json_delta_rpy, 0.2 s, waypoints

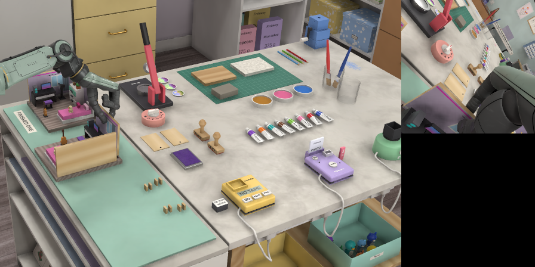R 601 248 885, 8 -33 -94, 99 16 3, 0, tips 20 44 148, 22 66 151, 8 54 76, -14 52 67. Camera 251 -1519 1951, 30 79 -53, 95 -32 5

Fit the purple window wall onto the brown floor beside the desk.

{"arm": {"position": {"x": 0.2, "y": -0.4, "z": -0.4}, "rotation": {"roll": 0.9, "pitch": 0.6, "yaw": 1.0}, "thumb": {"thumb_x": 1.3, "thumb_y": 7.2, "thumb_z": -2.1}, "index": {"index_x": 1.1, "index_y": -7.9, "index_z": -2.5}, "middle": {"middle_x": 0.0, "middle_y": 0.0, "middle_z": -0.1}, "ring": {"ring_x": 0.0, "ring_y": 0.1, "ring_z": 0.0}}}
